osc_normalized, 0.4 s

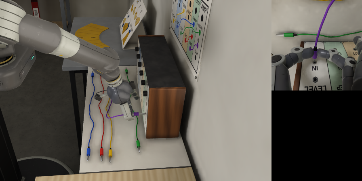R 583 -45 98, 36 9 -93, -7 99 7, 6, tips 0 -19 159, 30 95 176, 0 10 161, -30 96 176. Camera 563 -949 835, 3 82 -57, 100 -2 3

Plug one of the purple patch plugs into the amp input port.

[0.096, 0.008, 0.002, 0.000, 0.010, 0.014, 1.00, 0.000, 0.000, 0.000, 0.000, 0.000, 0.000, 0.000, 0.000, 0.000, 0.000, 0.000, 0.000]
